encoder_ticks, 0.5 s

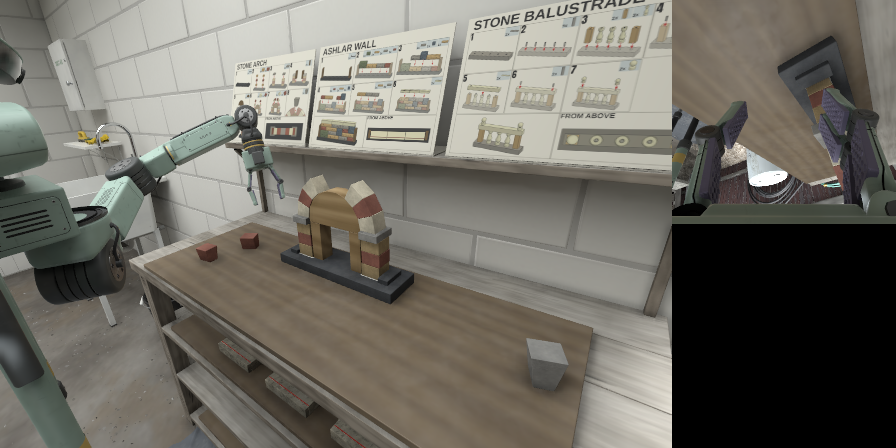R joints -58 104 72 81 -123 -104 88, 729 73 212, -10 -34 -94, 86 -50 9, 72. Torso joints 601. Base. Camera 125 -730 498, 70 61 -37, 64 -77 -7
1384,3231,2869,2971,654,861,3052,72,601,0,0,2048

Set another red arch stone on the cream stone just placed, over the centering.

1284,3230,2950,3074,778,906,3324,72,600,0,0,2048
